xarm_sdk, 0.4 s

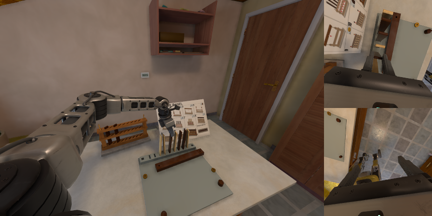R 320 -220 411, 0 0 -100, 0 -100 0, 110. L 552 343 178, 25 -16 -95, -54 -84 0, 24. Base. Head 39 25. Camera 112 58 582, 70 57 -42, 63 -78 0
right.set_servo_cartesian([320.1, -219.9, 411.3, -179.9, 0.0, 0.0])
right.set_gripper_position(850)
left.set_servo_cartesian([551.9, 342.8, 177.6, -179.9, -17.4, -32.6])
left.set_gripper_position(184)
base.move(0.0, 0.0, 0.0)
head.move(39.0, 24.9)

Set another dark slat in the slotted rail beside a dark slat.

left.set_servo_cartesian([551.9, 342.7, 183.6, -179.9, -17.4, -32.5])
left.set_gripper_position(129)
